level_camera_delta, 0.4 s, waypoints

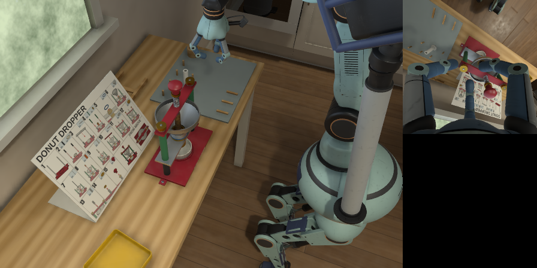R 35 751 945, 0 100 0, -37 0 -93, 41, tips 0 -33 141, 23 13 136, -23 13 136. Base. Camera 1120, 0 77 64, 100 0 0

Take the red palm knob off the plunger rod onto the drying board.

R389491408499499501516t500496498i509505503m491505503
